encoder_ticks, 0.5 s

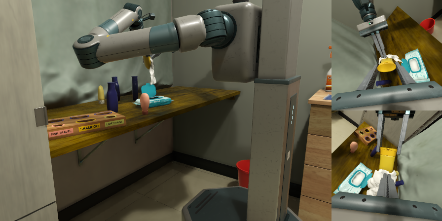R joints 89 49 -79 124 -100 46 -22, 591 -38 1017, 37 72 -58, 85 -1 52, 3. L joints 74 42 -50 128 -100 72 147, 560 47 1056, 37 -69 -62, -76 15 -63, 63. Torso joints 602. Base. Camera -358 1064 1025, 59 -78 -22, -80 -61 -1
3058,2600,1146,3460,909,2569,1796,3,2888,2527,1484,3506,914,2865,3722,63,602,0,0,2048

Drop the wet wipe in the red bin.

3070,2563,1163,3529,788,2610,1959,6,2871,2524,1500,3506,913,2866,3890,52,603,0,0,2048
